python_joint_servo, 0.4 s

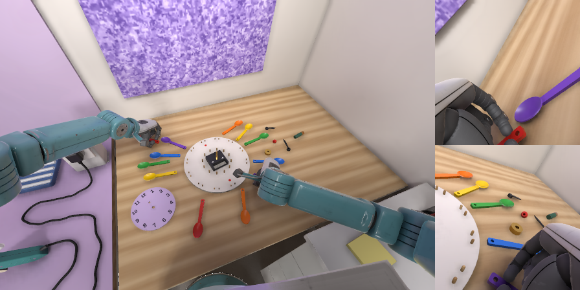R joints 26 38 -58 118 -3 -91 106, 428 -200 10, 17 15 -97, 74 -67 3, 1, tips 18 34 106, 19 56 108, 6 45 64. L joints 78 22 -106 52 81 -24 13, 647 160 10, 2 -2 -100, -90 44 -2, 1, tips 18 -35 106, 20 -56 108, 6 -45 63. Torso joints 329. Base. Head -9 51. Camera 136 -12 579, 62 -10 -78, -15 -99 0
right.servo_j([0.461, 0.670, -1.012, 2.059, -0.058, -1.594, 1.847])
right.gripper.move(0.001)
right.move_thumb(0.018, 0.034, 0.106)
right.move_index(0.019, 0.056, 0.108)
right.move_middle(0.006, 0.045, 0.064)
left.servo_j([1.367, 0.390, -1.842, 0.913, 1.419, -0.424, 0.227])
left.gripper.move(0.001)
left.move_thumb(0.018, -0.035, 0.106)
left.move_index(0.020, -0.056, 0.108)
left.move_middle(0.006, -0.045, 0.063)
torso.move(0.329)
base.move(0.000, 0.000, 0.000)
head.move(-0.155, 0.889)

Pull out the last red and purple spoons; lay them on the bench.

right.servo_j([0.445, 0.658, -1.021, 2.013, -0.081, -1.553, 1.860])
right.gripper.move(0.000)
right.move_thumb(0.018, 0.039, 0.104)
right.move_index(0.019, 0.051, 0.105)
right.move_middle(0.006, 0.044, 0.064)
left.servo_j([1.327, 0.361, -1.823, 0.849, 1.446, -0.404, 0.167])
left.gripper.move(0.000)
left.move_thumb(0.019, -0.042, 0.103)
left.move_index(0.020, -0.049, 0.103)
